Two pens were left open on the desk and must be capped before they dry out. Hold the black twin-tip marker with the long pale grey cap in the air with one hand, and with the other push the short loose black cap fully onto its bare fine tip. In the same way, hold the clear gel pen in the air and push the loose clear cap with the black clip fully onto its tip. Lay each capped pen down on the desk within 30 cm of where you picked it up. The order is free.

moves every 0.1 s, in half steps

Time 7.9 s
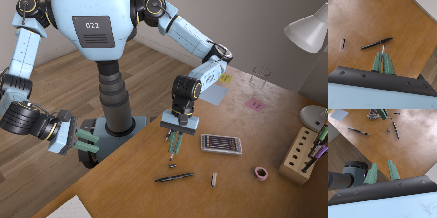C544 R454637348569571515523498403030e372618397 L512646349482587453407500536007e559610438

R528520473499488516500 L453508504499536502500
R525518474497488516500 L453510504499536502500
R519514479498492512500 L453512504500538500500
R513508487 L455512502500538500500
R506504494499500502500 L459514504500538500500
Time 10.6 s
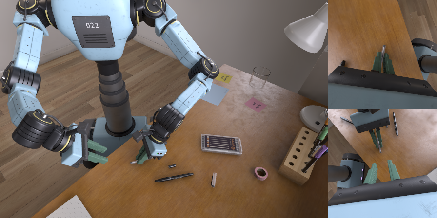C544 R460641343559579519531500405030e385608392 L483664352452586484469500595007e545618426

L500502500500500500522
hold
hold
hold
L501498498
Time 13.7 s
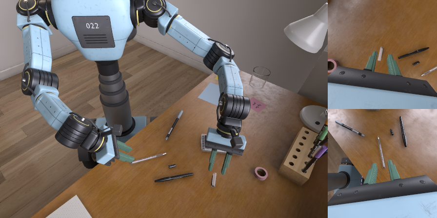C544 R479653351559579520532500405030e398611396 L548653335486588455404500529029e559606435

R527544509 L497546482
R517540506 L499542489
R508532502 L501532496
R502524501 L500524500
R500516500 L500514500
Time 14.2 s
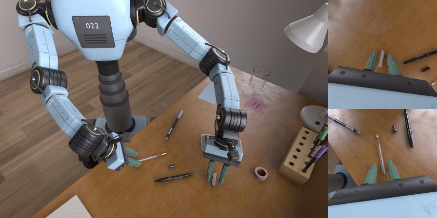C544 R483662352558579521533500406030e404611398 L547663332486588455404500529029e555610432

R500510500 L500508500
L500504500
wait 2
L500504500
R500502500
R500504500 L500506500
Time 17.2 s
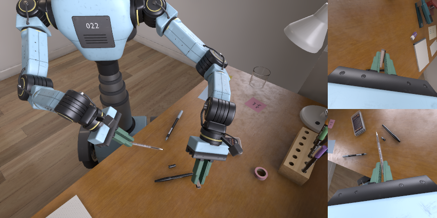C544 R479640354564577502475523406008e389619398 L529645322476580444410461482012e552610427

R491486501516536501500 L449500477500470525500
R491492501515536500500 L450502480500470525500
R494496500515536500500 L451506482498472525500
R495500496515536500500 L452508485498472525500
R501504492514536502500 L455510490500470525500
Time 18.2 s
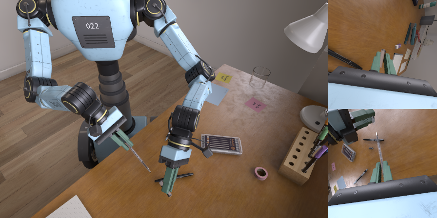C544 R479641351557580483427541445008e391623401 L507648318476568431452430447012e542622426

L494504506
R501502498
L498500499500500500500
L500500500
hold
L497498501
L491496503498500499500
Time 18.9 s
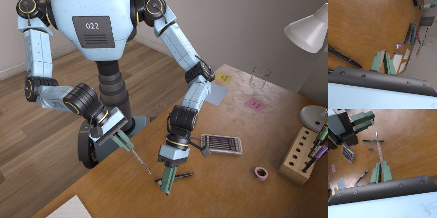C544 R479641350557581483426541446008e392623401 L506649318476568431453430446012e542623427

L486496504497500497500
L483496507497500497500
L482494509
L484494512498500499500
L482496515
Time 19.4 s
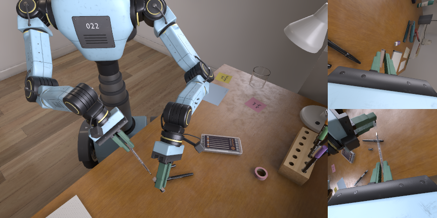C544 R479641350557581483426541446008e392623401 L502647320477567429452429448012e541624428

L484496518
L486496518
L485496520
L483498520
L483496520
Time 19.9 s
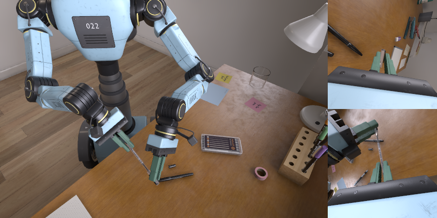C544 R479641350557581483426541446008e392623401 L497646326477567429452429448012e542626430

L484496518
L484496518
L483498520
L485498520
L486496518
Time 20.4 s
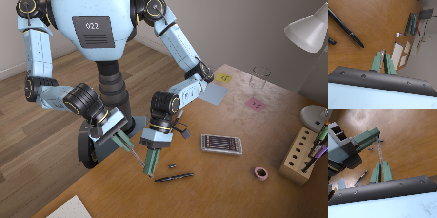C544 R479641350557581483426541446008e392623401 L494645331478567429452429448012e542627432

L481496519
L479498519502504501500
L480498517
hold
L484500512
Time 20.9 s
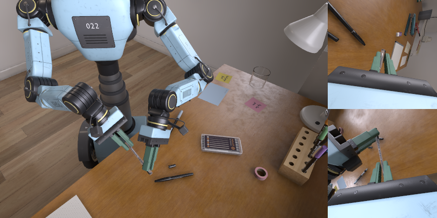C544 R479641351556581485426541446008e391623401 L493645333480567428452429448012e542628433

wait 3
L484500512
hold
L484500512
L484498512
hold
hold
L484500510
hold
L487500508
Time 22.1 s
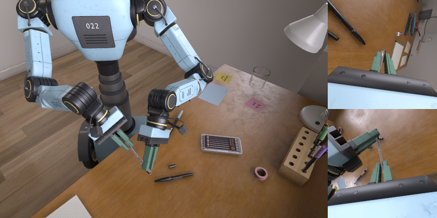C544 R479641351556581485426541446008e391623401 L492645333480567428452429448012e542628433

L490500505
L496502499
L500502494
L502502492
L504502493
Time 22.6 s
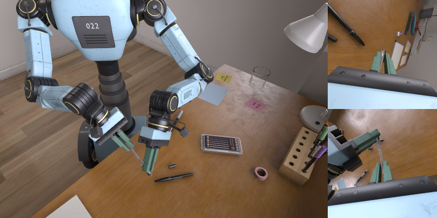C544 R479641350557581483426541446008e392623401 L492645331478567429452429448012e542627432

hold
hold
hold
L500500500
L500500500500498500518
hold
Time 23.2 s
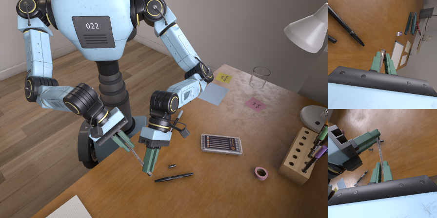C544 R479641350557581483426541446008e392623401 L493645331478567429452429448020e542627432

hold
hold
L501500503
L507494504500502500500
L515486507499506497500
L518482508496514492500
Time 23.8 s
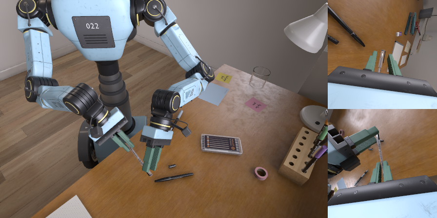C544 R479641350557581483426541446008e392623401 L494644332477567429451429449030e544626433

L518484508493524489500
R496500505498498499500 L518484508492530487500
R493500510496492499500 L520484509490532486500
R494502511494482500500 L522484511490532486500
R497504510490472499500 L522486511492532487500
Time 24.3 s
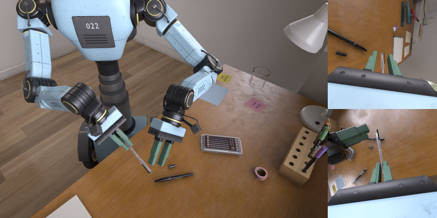C544 R478642352558580485430539440008e390624402 L500640335467565432432433470030e552620437

R499504508488468498500 L522486511492532487500
R500506506487466500500 L523486514492532487500
R503510505487464500500 L523488514490532484500
R505512504485464500500 L524488512490532484500
R506512502486464498500 L523490514492532487500
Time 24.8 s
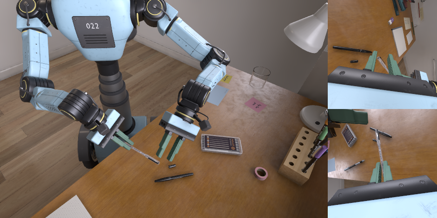C544 R479644353562578494454531417008e388622400 L506636338456565438418443498030e558613440

R506514500486466498500 L523490514492532487500
R508516501485466500500 L523492514490532484500
R508518501485464500500 L521492513490532484500
R509520499485464500500 L521492513492532487500
R507522498487466500500e521490499 L522494511492532487500
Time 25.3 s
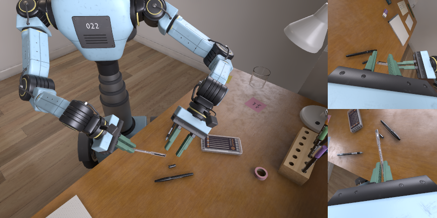C544 R481648353564577505484519403008e390619399 L512634342448567448415455527030e561610441

R507522498487466500500 L520496511492530487500
R508524496485464500500 L517496512492528487500
R508526496485466500500 L512496508493522489500
R507526498486466498500 L509496505496514494500
R505528497486464498500
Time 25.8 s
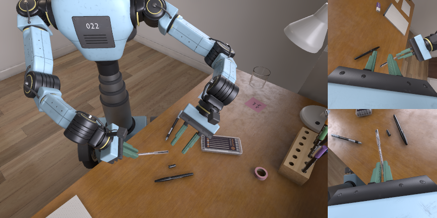C544 R483655353561578516516507402008e397615398 L516633344443570456420465548030e562608441

R505530497485466500500
R505532497489480501500
R503532497496492501500
R501524498
R501514498
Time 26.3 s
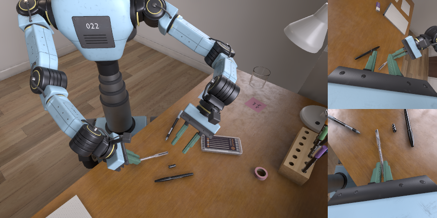C544 R483663352558579520533500405008e404611398 L516633344443570456420465548030e562608441

hold
R500502500
hold
hold
R500502500500500500522
R500500500
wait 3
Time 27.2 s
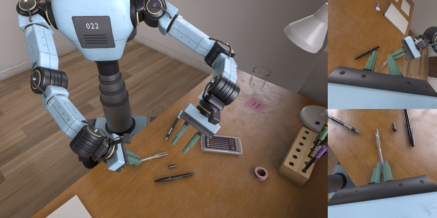C544 R484664352559579520533500405008e404611399 L516633344443570456420465548030e562608441

hold
hold
hold
R500496500 L502500501501502498500
R500488500 L501502503499506496500
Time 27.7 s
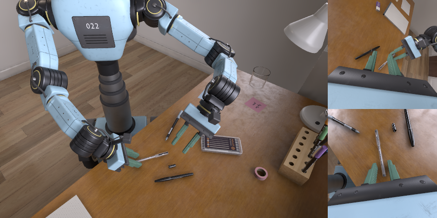C544 R484663352559579520533500405030e404611398 L516633344443570457420466549030e562608441

R499476502 L501506504496514494500
R499464502 L501512504494522492500
R501454504 L503514505494526487500
R500448506 L502516507492528487500
R500448513 L504518508490530486500
